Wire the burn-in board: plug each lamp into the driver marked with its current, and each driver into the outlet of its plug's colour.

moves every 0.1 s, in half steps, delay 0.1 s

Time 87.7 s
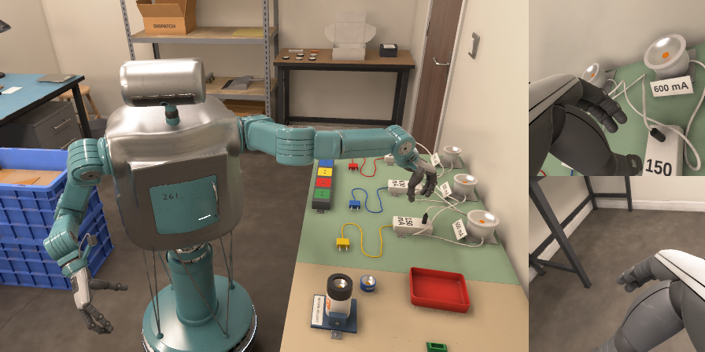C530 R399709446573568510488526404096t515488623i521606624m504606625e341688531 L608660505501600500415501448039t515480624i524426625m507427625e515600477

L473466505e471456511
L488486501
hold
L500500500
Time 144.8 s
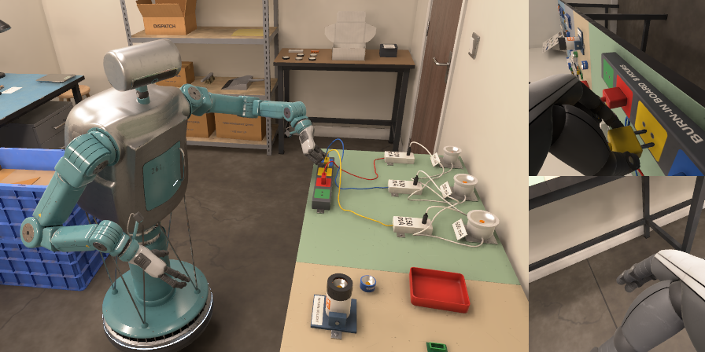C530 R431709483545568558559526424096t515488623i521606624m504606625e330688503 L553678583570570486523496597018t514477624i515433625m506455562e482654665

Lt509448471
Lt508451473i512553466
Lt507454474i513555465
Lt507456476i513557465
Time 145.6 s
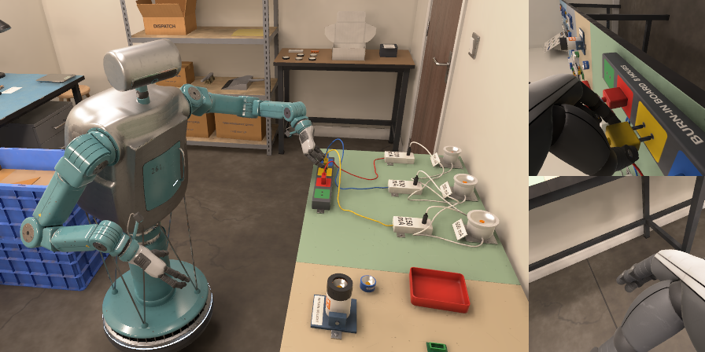C530 R431709483545568558559526424096t515488623i521606624m504606625e330688503 L553678582570570486523496597015t516471623i514427624m506455562e482654665

L496502502
hold
hold
Lt504461481i512554471
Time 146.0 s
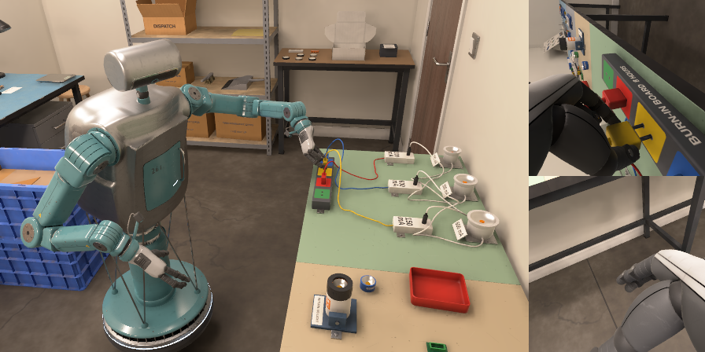C530 R431709483545568558559526424096t515488623i521606624m504606625e330688503 L553678583570570487523496597015t518471623i514427624m506455562e482654666

Lt503467486i510549477m500499498
Lt501474490i508544482
L500500498t500480494i506537487
L502498496500498498500t500480494i505533489m500500501
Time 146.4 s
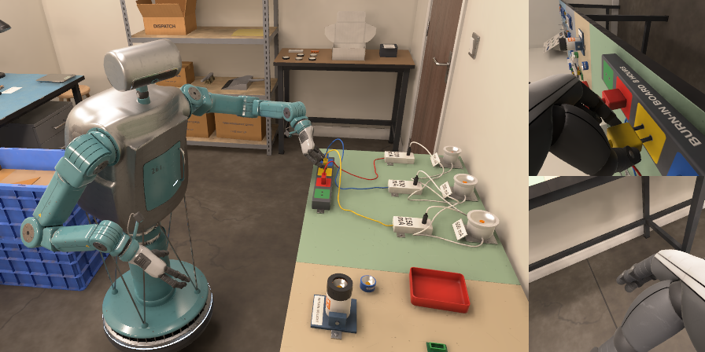C530 R431709483545568558559526424096t515488623i521606624m504606625e330688503 L553678582570570486523496597018t517476624i515432625m506454560e482654665

L506496497500496496500t501473491i505532487
L506502501t502466487i501537483
L504506502t509460483i496539479m500501501
L500504500t511466488i502534485
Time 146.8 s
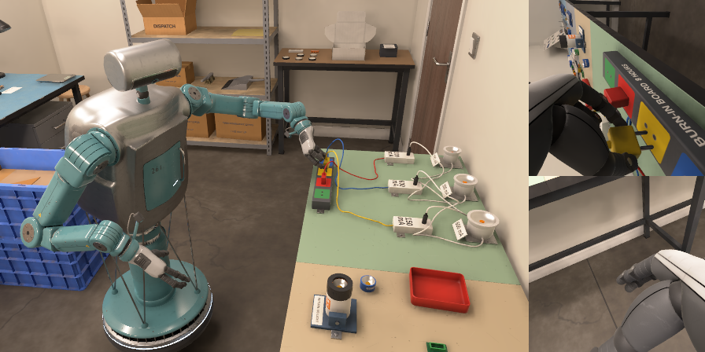C530 R431709484545568558559526424096t515488623i521606624m504606625e330688503 L554678582571569488521496598018t512477624i517434625m506454562e483655665

L500506500t509472492i502527490
L500508500498500500500
L500510500t505469490i506529489
L500512500498500502500t506464487i507534485
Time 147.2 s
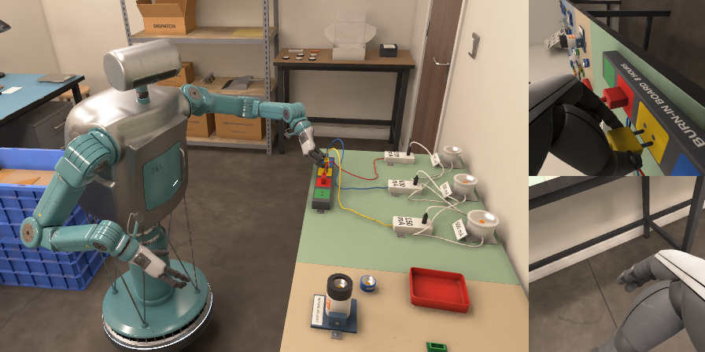C530 R431709483545568558559526424096t515488623i521606624m504606625e330688503 L554678582572569487521497598019t515478625i515433625m506455562e482655665

Lt506459483i508539481
Lt508454479i510543476
Lt509450475i511547472
Lt510447471i512550467
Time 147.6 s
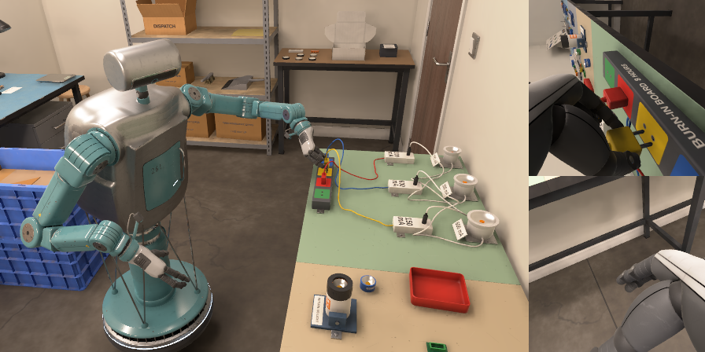C530 R431709483545568558559526424096t515488623i521606624m504606625e330688503 L554678582572569487521497598018t514477624i515433625m506455562e482655665

L500508500
L500506500i512551466
L498502498t510451473i513553465
L496500496t509454475i513555465
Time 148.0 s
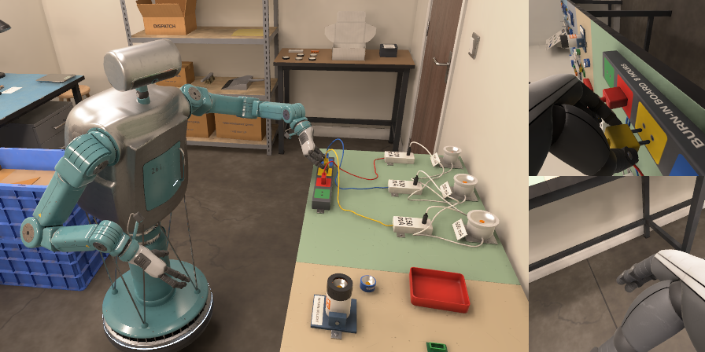C530 R431709483545568558559526424096t515488623i521606624m504606625e330688503 L553678582571569487521497598015t516471623i514428625m506455562e482655665

L494500495
hold
hold
hold
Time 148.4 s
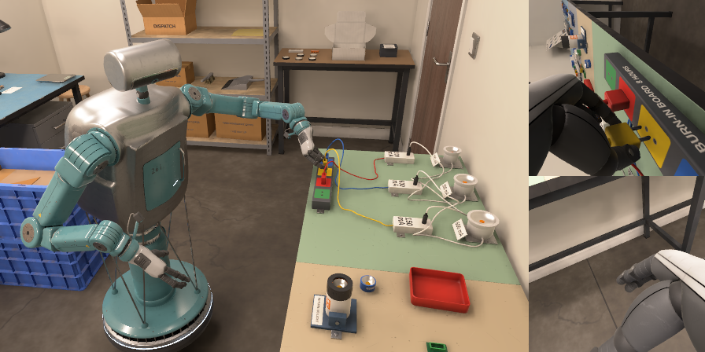C530 R431709483545568558559526424096t515488623i521606624m504606625e330688503 L553678581571569487521497598015t518471623i514428625m506455562e482655665

L502502502504502502500t504456476i513557465
L504500504507502507500
L505500507509502509500
L503498506509502507500t505458478i513556467
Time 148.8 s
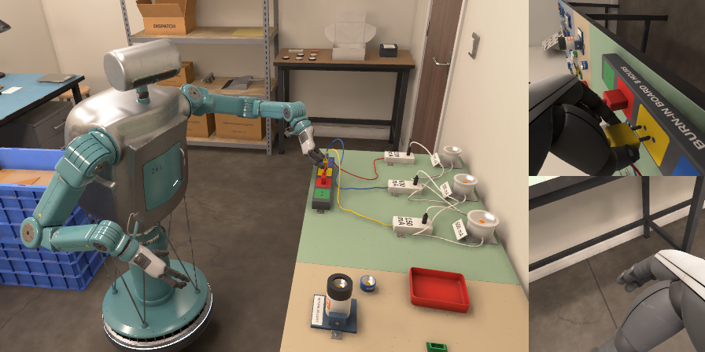C530 R431709483545568558559526424096t515488623i521606624m504606625e330688503 L553678582568572489522494597015t517471623i514427625m506455562e484654664

L502500504506502505500t504464483i511551473m500499499
L500502500t502470488i509546479m500499498
L500504498t500477492i507541484
L500508500t500482495i506535489
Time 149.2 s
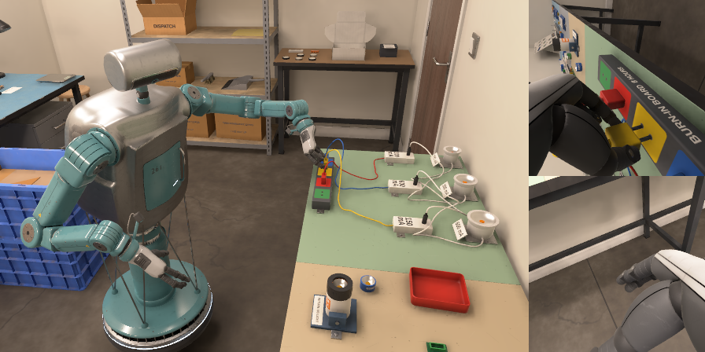C530 R431709483545568558559526424096t515488623i521606624m504606625e330688503 L553678582567574490523492597017t517475624i515431625m506454560e484654663

L502510502498500500500t500478493i505531489m500500501
L504512504498498502500t502468489i506534486
Lt502463486i506538482m500501502
L501508506t503458482i506543477
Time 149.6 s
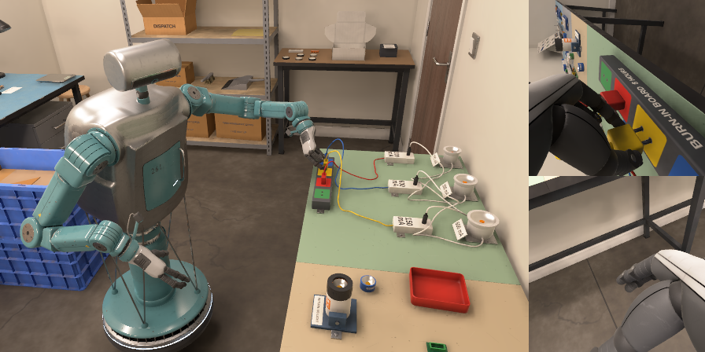C530 R431709483545568558559526424096t515488623i521606624m504606625e330688503 L553679582566574489523494597018t517477624i515432625m506454562e484654663

Lt504454478i509547473
Lt505450474i511550468
Lt506449472i512552466
L504508504i512553465
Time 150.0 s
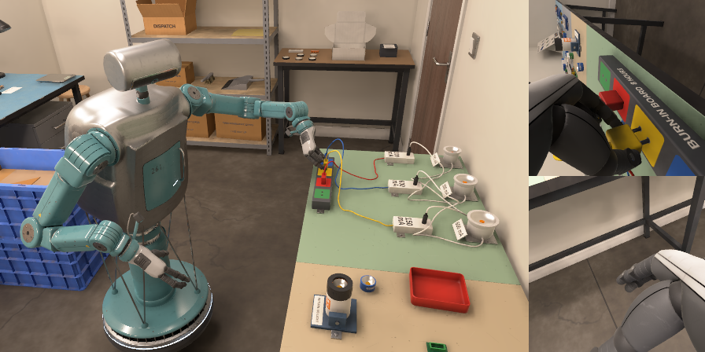C530 R431709483545568558559526424096t515488623i521606624m504606625e330688503 L553679582566574489523494597016t516474624i514430625m506455562e484654663

L502514502t505452474
L502518500500500500500
L502522502496500500500
L502526504494500501500t508455476i513557464
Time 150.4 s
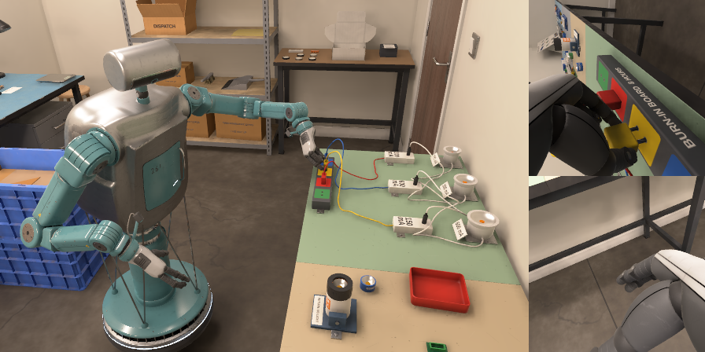C530 R431709483545568558559526424096t515488623i521606624m504606625e330688503 L553680583567573488523495597015t513471623i514428625m506455562e483655664

L502532504494500503500
L504528502492500503500
L504532504492500503500
L504536504489500505500t509453473i512556468
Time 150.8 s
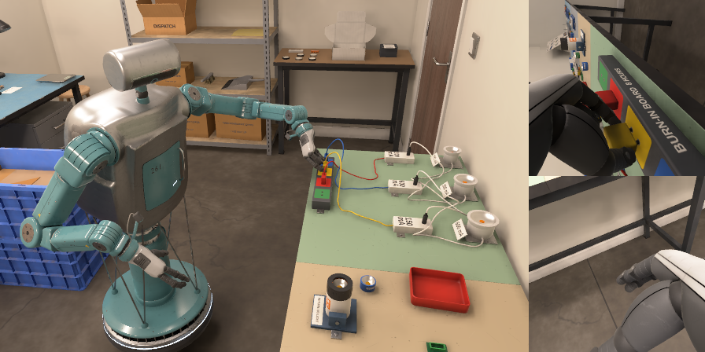C530 R431709484545568558559526424096t515488623i521606624m504606625e330688503 L553682583567573483523502597014t512471623i514427624m506455562e481656666

L504540504489502505500
L504542504491502505500
L504542502495502506500
Lt512458475
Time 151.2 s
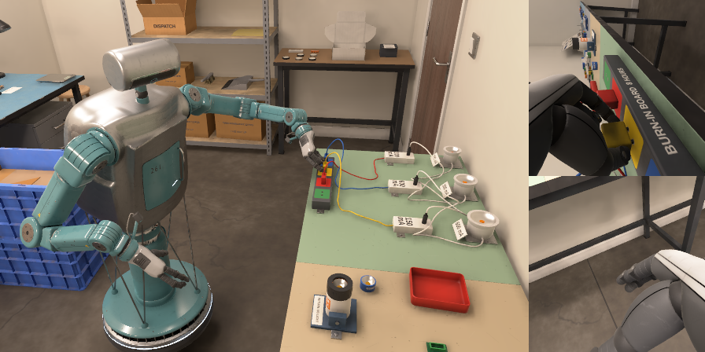C530 R431709484545568558559526424096t515488623i521606624m504606625e330688503 L553685584566572477523510597012t509466621i514423624m506455562e479657668

hold
hold
hold
L503524492514502503500
L503516488524502501500
